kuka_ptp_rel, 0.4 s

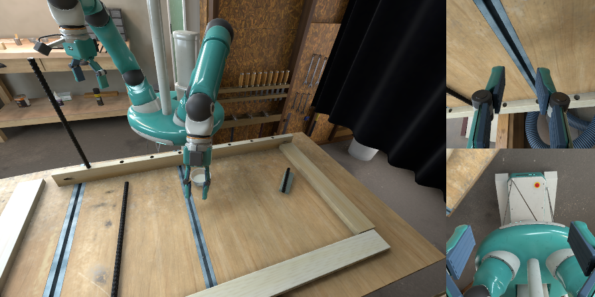R joints -42 35 62 -15 96 42, 437 38 254, 0 0 -100, 0 -100 0, 96. L joints 25 18 98 -30 32 15, 525 475 69, 40 18 -90, -40 92 1, 34. Torso joints 495. Camera 830 673 514, -72 -30 -62, -43 90 6

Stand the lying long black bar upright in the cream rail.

L: PTP_REL {A1 -14.06, A2 10.89, A3 -10.59, A4 -13.53, A5 9.15, A6 29.37}
L: GRIP(36.7)
